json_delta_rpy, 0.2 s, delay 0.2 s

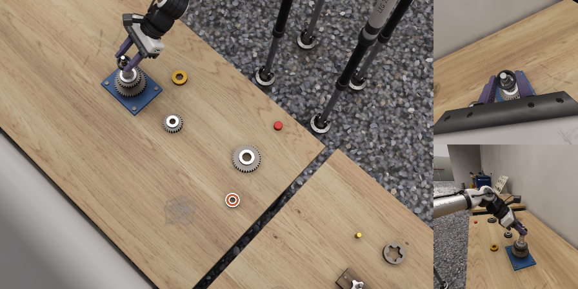R 774 -249 174, 72 -18 -67, -25 -97 0, 39. Base. Camera 1119 390 1528, -24 -20 -95, -69 72 2

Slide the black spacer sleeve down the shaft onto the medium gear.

{"arm": {"position": {"x": 0.2, "y": 0.1, "z": -14.4}, "grip": 0.26}}
